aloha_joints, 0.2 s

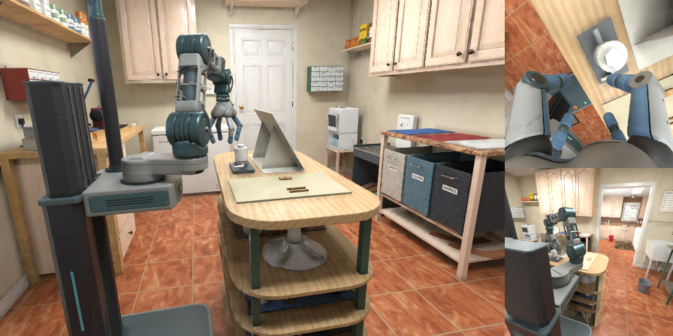R joints 19 -85 12 100 1 68 139, 370 283 159, 1 0 -100, 27 -96 0, 90, tips 0 -54 157, 54 0 157, 0 54 157, -55 0 157. Torso joints 594. Base. Camera 216 -1033 356, 20 95 -25, 98 -21 -2
[0.337, -1.491, 0.214, 1.738, 0.019, 1.185, 2.429, 0.56, 0.000, -0.054, 0.157, 0.054, 0.000, 0.157, 0.000, 0.054, 0.157, -0.055, 0.000, 0.157, 0.594, 0.000, 0.000, 0.000]

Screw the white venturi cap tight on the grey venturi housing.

[0.373, -1.618, 0.093, 1.882, 0.003, 1.172, 2.535, 0.56, 0.000, -0.055, 0.157, 0.055, 0.000, 0.157, 0.000, 0.055, 0.157, -0.055, 0.000, 0.157, 0.594, 0.000, 0.000, 0.000]
